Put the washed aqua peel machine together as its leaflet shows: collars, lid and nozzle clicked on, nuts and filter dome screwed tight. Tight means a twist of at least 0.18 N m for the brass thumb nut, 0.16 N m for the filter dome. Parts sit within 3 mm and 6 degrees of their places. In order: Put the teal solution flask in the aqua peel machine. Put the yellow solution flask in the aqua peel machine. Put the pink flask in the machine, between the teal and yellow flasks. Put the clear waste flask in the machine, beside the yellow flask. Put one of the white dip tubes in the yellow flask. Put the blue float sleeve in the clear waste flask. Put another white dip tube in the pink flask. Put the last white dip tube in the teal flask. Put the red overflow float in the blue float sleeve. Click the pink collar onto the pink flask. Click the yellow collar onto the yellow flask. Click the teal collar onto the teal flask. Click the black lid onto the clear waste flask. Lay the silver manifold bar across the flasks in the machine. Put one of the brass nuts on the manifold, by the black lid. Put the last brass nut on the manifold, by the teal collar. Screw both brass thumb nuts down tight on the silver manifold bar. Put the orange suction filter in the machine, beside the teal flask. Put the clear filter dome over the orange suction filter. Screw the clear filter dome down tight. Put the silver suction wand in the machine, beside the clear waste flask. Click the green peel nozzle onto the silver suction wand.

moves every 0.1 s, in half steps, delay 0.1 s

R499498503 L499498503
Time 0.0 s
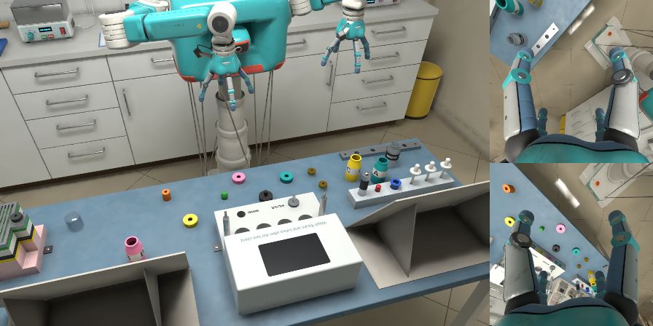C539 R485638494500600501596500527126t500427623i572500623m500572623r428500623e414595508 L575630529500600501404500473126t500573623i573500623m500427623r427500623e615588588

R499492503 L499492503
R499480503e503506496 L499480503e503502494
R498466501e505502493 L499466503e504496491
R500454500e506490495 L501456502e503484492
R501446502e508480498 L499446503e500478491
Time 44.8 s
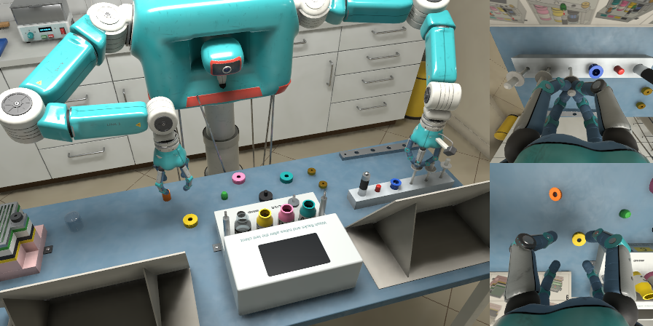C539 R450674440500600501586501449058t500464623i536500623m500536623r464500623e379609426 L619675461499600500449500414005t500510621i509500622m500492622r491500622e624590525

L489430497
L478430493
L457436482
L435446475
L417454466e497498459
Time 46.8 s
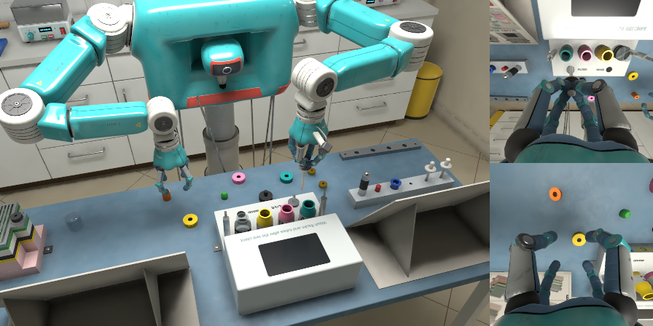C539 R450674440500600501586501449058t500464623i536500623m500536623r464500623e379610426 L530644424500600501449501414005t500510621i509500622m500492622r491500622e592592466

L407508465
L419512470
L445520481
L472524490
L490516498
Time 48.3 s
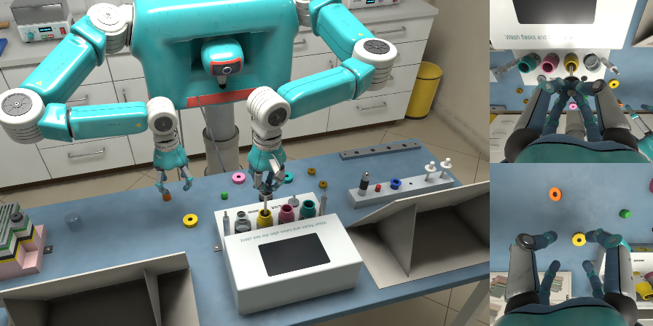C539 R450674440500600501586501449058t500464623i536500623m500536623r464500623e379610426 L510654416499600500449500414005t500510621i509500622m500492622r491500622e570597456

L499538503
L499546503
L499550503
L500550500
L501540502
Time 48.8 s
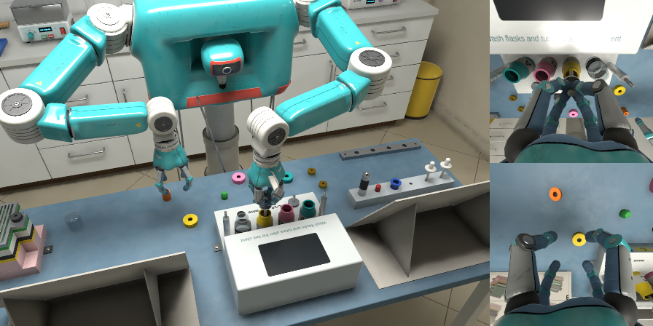C539 R450674440500600501586501449058t500464623i536500623m500536623r464500623e379610426 L510666416499600500449500414005t500510621i509500622m500492622r491500622e569604456

L499526503
L499512503
hold
Lt500478484i467499470m500533470r533499469
hold
L500496500t500483488i473499479m500527479r527499478
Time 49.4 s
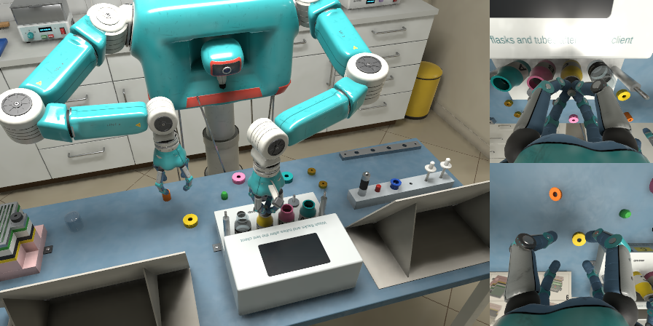C539 R450674440500600501586501449058t500464623i536500623m500536623r464500623e379610426 L510673416499600500449500414005t500510621i509500622m500492622r491500622e568607457

Lt500494496i490500494m500510494r511500494
Lt500501500i501500500m500499500r499500500
Lt500502500i502500500m500498500r498500500
Lt500503500i502500500m500497500r497500500
Lt500503500i503500500m500497500r497500500
Lt500505500i505500500m500494500r494500500
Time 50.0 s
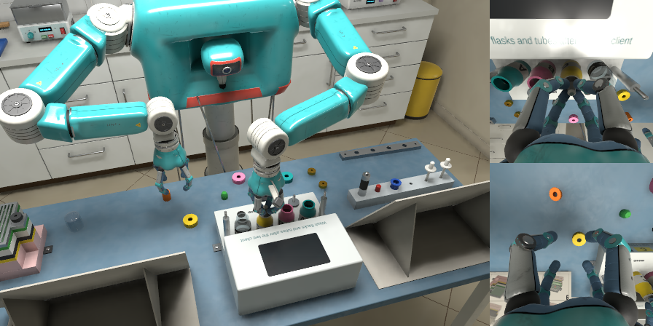C539 R450674440500600501586501449058t500464623i536500623m500536623r464500623e379610426 L510673416499600500449500414012t500514622i513500622m500488622r488500622e568607457

Lt500504501i505500501m500494501r494500501
Li504500501
Lm500497501
L499494503
L499482503i501500500
L501464502t500505500i505500500m500495500r495500500
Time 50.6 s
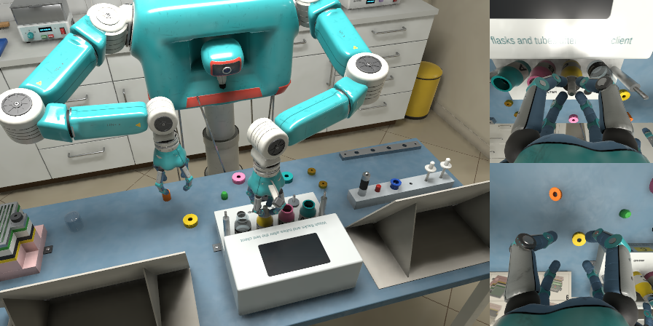C539 R450674440500600501586501449058t500464623i536500623m500536623r464500623e379610426 L510672416499600500449500414023t500518623i518500623m500482623r482500623e568607457

L507448505t500513500i513500500m500487500r487500500
L516440510
L533450516
L550466523
L571484533
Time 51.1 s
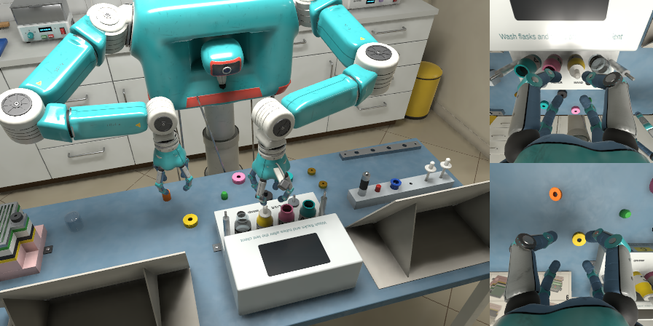C539 R450674440500600501586501449058t500464623i536500623m500536623r464500623e379610426 L514660417499600500449499414047t500530623i529500623m500470623r470500623e574600457

L586494539
L594496541
L595498543
L595498543
L595498543
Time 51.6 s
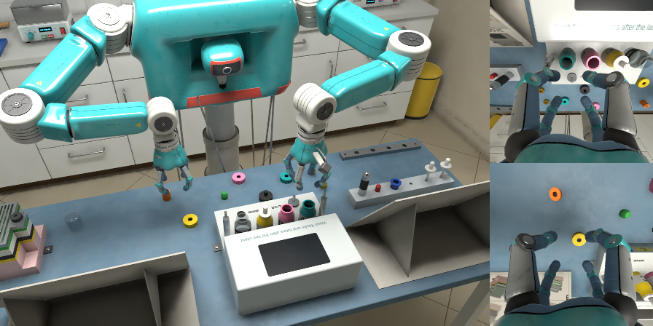C539 R450674440500600501586501449058t500464623i536500623m500536623r464500623e379610426 L537658428499600500449499414049t500531623i531500623m500469623r469500623e595598470

L596502542
L596506542
L595510543
L593514544
L594516541
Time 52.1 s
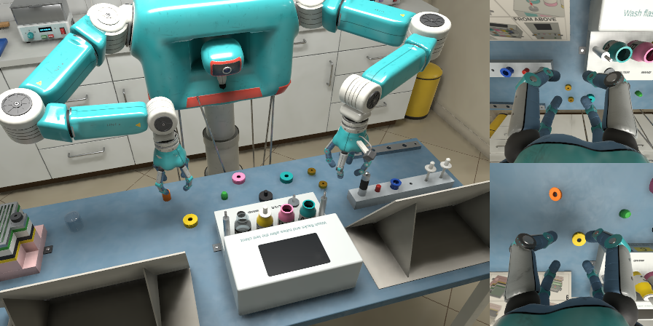C539 R450674440500600501586501449058t500464623i536500623m500536623r464500623e379610426 L563660439499600500449500414049t500531623i531500623m500469623r469500623e613595491

L594516541
L594518541
L591524541
L586538539
L577554536502500499500
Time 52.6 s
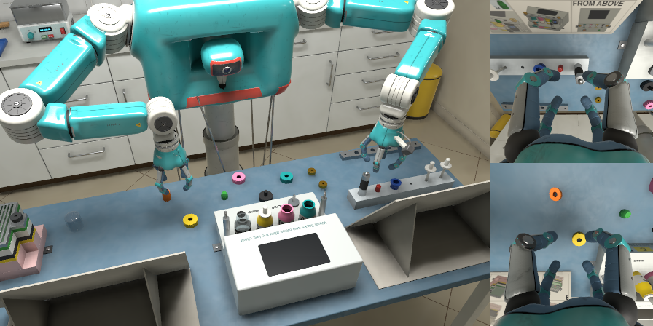C539 R450674440500600501586501449058t500464623i536500623m500536623r464500623e379610426 L589666450499600500449500414049t500531623i531500623m500469623r469500623e622591511

L565564529
L550568522
L532556515499500498500e499518503
L516540510e498512496
L504518503
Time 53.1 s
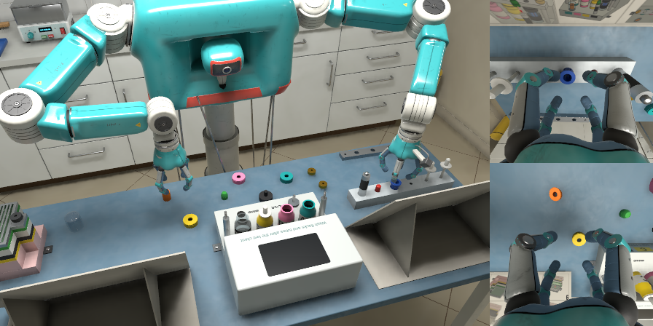C539 R450674440500600501586501448058t500464623i536500623m500536623r464500623e379609426 L605683457500600501449501414049t500531623i531500623m500469623r469500623e623595518

hold
hold
hold
L502510504
L503524505
L500526504
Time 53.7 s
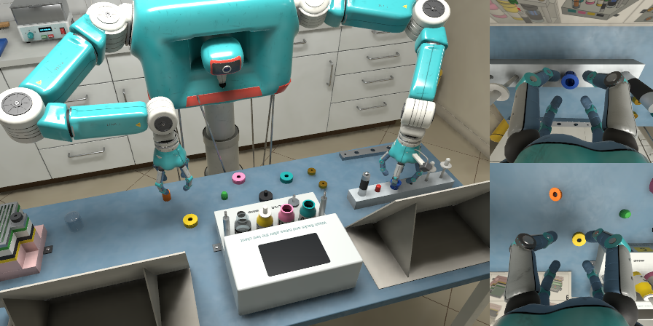C539 R450674440500600501586501449058t500464623i536500623m500536623r464500623e379609427 L606687458500600501449500414049t500531623i531500623m500469623r469500623e623596517

L498520501
L498510501
L499502503
hold
Lt500497500i496500500m500504500r504500500
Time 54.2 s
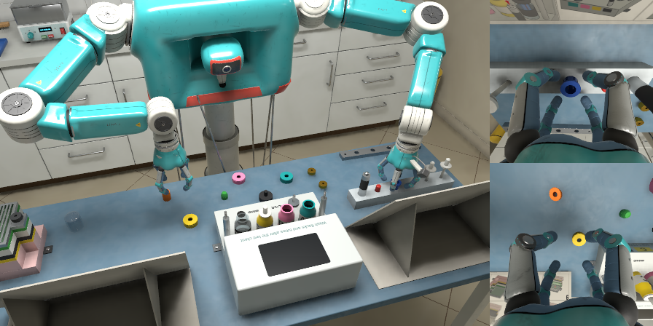C539 R450674440500600501586501449058t500464623i536500623m500536623r464500623e379609427 L606692458500600501449501414049t500531623i531500623m500469623r469500623e622599517

Lt500489500i489500500m500511500r511500500
Lt500492498i488500496m500512496r512500496
Lt500499500i498500500m500502500r502500500
Lt500497500i498500500m500503500r503500500
Lt500487496i482500493m500517493r517500493
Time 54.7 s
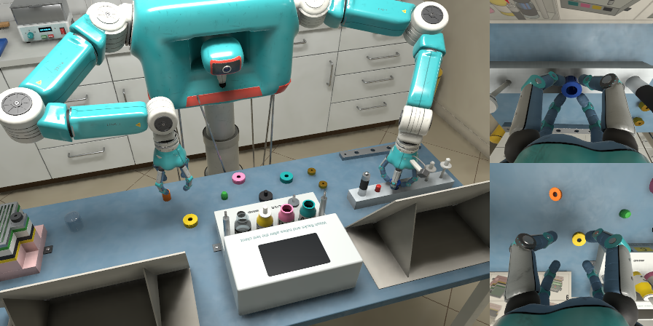C539 R450674440500600501586501449058t500464623i536500623m500536623r464500623e379609427 L606692458500600501449501414033t500524622i522500622m500478622r477500622e622599517

Lt500475486i466500478m500534478r534500478
Lt500471480i460500467m500539468r539500468
L500494500t500474482i464500471m500534473r536500472
L500480500t500475483i465500473m500533475r534500474
L501462502i466500474
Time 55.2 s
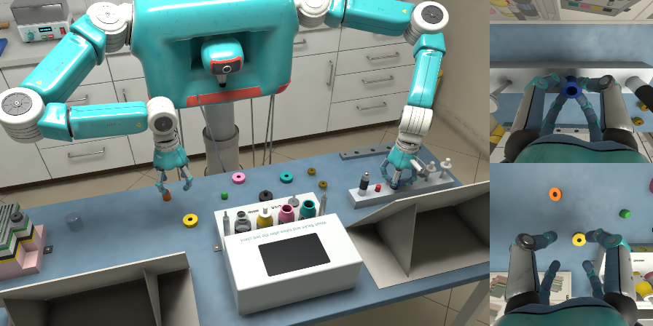C539 R450674440500600501586501449058t500464623i536500623m500536623r464500623e379609427 L606691458500600501449501414022t500518621i518500621m500483620r482500621e622599517

L499448503
L496440500
L489430497
L478424491
L457424482
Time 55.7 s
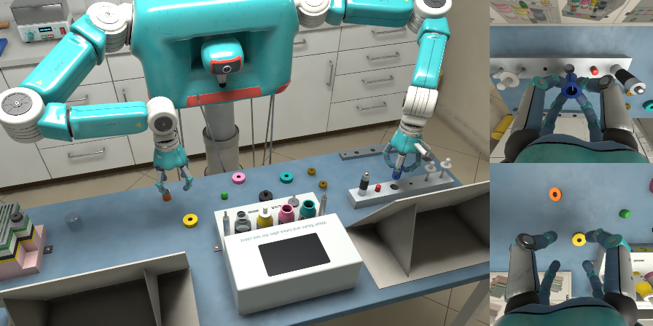C539 R450674440500600501586501449058t500464623i536500623m500536623r464500623e379609427 L604675457500600500449500414022t500518621i518500621m500483620r482500621e623591520

L438430476
L425438469
L418448468
L412462465
L406474463e476514424
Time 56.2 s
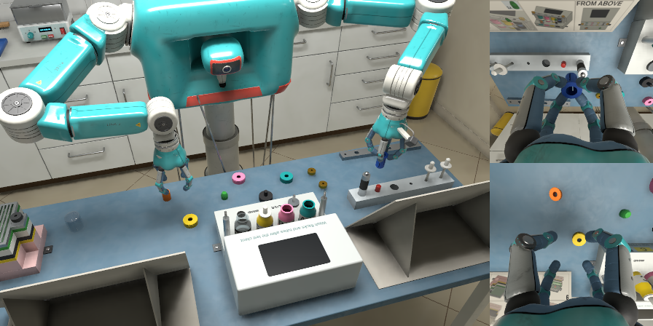C539 R450674440500600501586501449058t500464623i536500623m500536623r464500623e379609427 L586659450500600500449501414022t500518621i518500621m500483620r482500621e622588512

L404482462e468516417
L404488462e465516419
L404492462
L404490462
L404490462
